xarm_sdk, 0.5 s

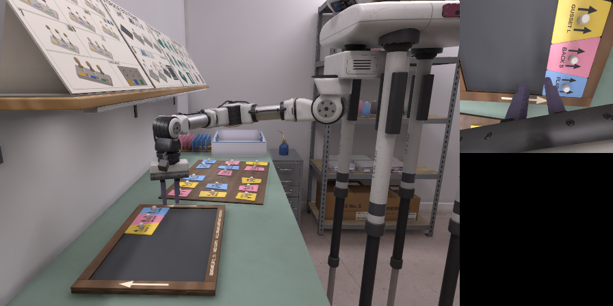R 759 190 62, 1 1 -100, 96 29 1, 26. Base. Camera 553 1024 410, 3 -97 -23, -100 -3 -1
arm.set_servo_cartesian([759.3, 190.0, 61.5, 179.6, -0.2, 106.9])
arm.set_gripper_position(198)
base.move(0.0, 0.0, 0.0)

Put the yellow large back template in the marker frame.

arm.set_servo_cartesian([681.0, 66.9, 53.3, 180.1, -0.3, 89.7])
base.move(-0.1, -0.2, 0.0)
